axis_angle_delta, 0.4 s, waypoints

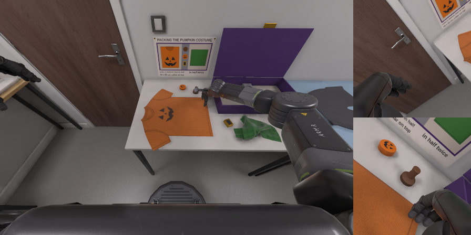R 658 -191 839, 0 0 -100, 100 0 0, 52, tips 15 13 125, 21 79 125, 4 80 125, -12 80 122, -28 90 109. L 336 447 1200, 0 0 -100, -100 0 0, 96, tips 15 12 123, 21 -106 124, 4 -106 125, -13 -107 122, -28 -104 102. Base. Head 0 52. Camera 74 2 1421, 60 0 -80, 0 -100 0

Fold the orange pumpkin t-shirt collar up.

right position: 0.1 -0.1 -0.1; rotation: -0.35 -0.88 -0.32 0.3; gripper: 5.0; thumb: 0.0 0.2 0.0; index: 0.0 0.0 0.0; middle: 0.0 -0.1 0.0; ring: 0.0 0.1 0.0; little: 0.0 -0.5 0.0
left position: 0.0 0.0 0.0
base: 0.0 0.0 0.0
head: 0.1 0.0
